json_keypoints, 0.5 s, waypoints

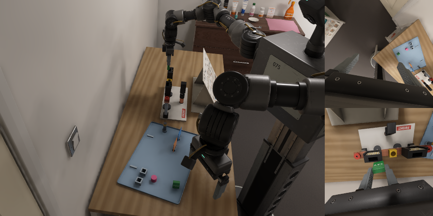R 184 -781 1069, 0 0 -100, 43 90 0, 33. L 607 176 1339, 0 0 -100, 0 -100 0, 110. Base. Camera 929 482 1952, -37 -65 -66, -89 46 5
{"right": {"points": [183.6, -782.0, 1189.2, 172.2, -805.2, 1069.1, 195.1, -757.6, 1069.3]}, "left": {"points": [607.4, 176.5, 1458.7, 607.3, 111.5, 1338.7, 607.4, 241.5, 1338.7]}, "base": [0.0, 0.0, 0.000]}

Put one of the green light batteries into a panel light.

{"right": {"points": [163.5, -792.7, 1175.1, 152.5, -810.8, 1055.1, 175.2, -775.5, 1055.0]}, "left": {"points": [608.2, 176.6, 1458.4, 608.2, 111.6, 1338.4, 608.3, 241.6, 1338.4]}, "base": [0.0, -0.2, 0.000]}
